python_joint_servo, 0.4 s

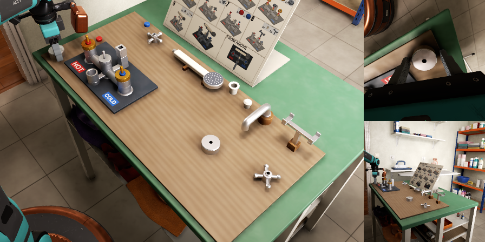R joints -50 2 110 0 68 62, 439 458 29, 0 0 -100, 20 98 0, 66. Camera 198 -506 790, 39 49 -78, 79 -61 1
arm.servo_j([-0.880, 0.032, 1.914, 0.000, 1.192, 1.085])
arm.gripper.move(0.066)

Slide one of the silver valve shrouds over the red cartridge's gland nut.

arm.servo_j([-0.880, 0.033, 1.913, 0.001, 1.192, 1.085])
arm.gripper.move(0.039)
